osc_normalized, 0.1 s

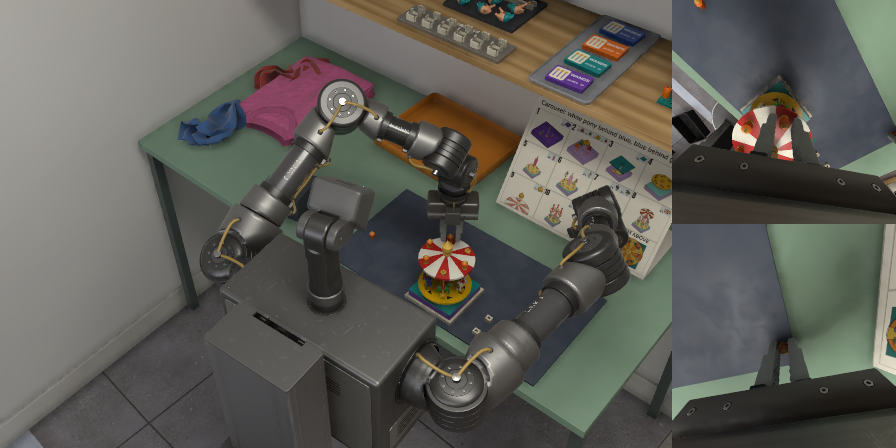R 673 -269 21, 0 0 -100, 100 -9 0, 13. L 524 31 159, 0 0 -100, 55 -84 0, 22. Base. Camera -653 -635 1566, 53 46 -71, 61 -79 -5

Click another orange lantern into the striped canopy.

[-0.018, 0.031, 0.019, 0.000, 0.000, 0.014, 1.00, 0.000, 0.006, 0.043, 0.000, 0.000, 0.000, 0.61, 0.000, 0.000, 0.000]
